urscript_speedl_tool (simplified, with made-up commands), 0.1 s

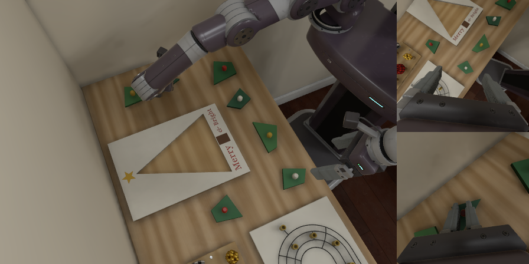R -118 859 595, 9 77 63, 99 0 -14, 17. L 296 672 247, -39 90 18, 64 13 76, 94. Camera 892, 0 91 42, 100 0 0

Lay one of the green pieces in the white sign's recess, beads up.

right: speedl(in_tool([0.000, 0.000, 0.000, 0.00, 0.00, 0.00]), a=5)
right: rq_move(255)
left: speedl(in_tool([0.000, 0.000, 0.000, 0.00, 0.00, 0.00]), a=5)
left: rq_move(0)
